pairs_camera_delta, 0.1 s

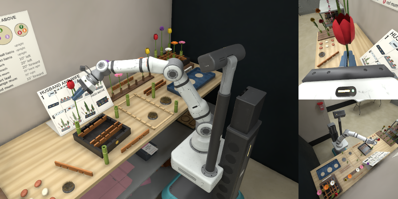R -399 -10 1284, -70 71 -6, -54 -48 69, 4. Base. Camera 1034, -2 -81 -58

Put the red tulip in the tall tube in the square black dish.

position x=-16 y=+12 z=-2 rotation rx=-0.2 ry=-0.1 rz=+0.3 grip=-4 | base forward=+0 left=+0 turn_left=+0.0
